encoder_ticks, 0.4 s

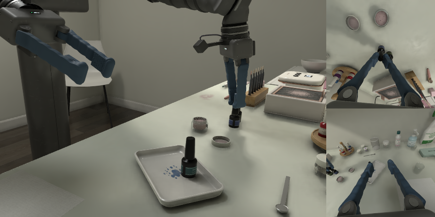R joints 70 75 -103 129 7 -63 116, 561 -337 193, 91 1 -41, 1 -100 0, 46. L joints 71 -9 -67 24 81 -96 99, 706 34 71, 12 9 -99, -61 80 0, 12. Camera 857 -649 264, -45 84 -31, 88 48 2
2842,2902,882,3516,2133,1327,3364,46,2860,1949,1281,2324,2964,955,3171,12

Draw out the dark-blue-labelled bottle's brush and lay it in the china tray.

2842,2901,882,3515,2133,1327,3363,46,2866,1981,1301,2404,2993,880,3230,0
